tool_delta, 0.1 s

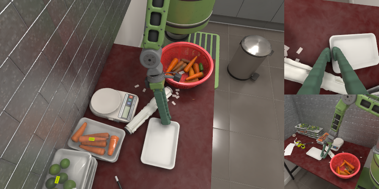R 104 829 377, 23 90 -38, -20 -34 -92, 7. Camera 1607, 0 85 52, 100 0 0

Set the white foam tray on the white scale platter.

R499501501500500500501
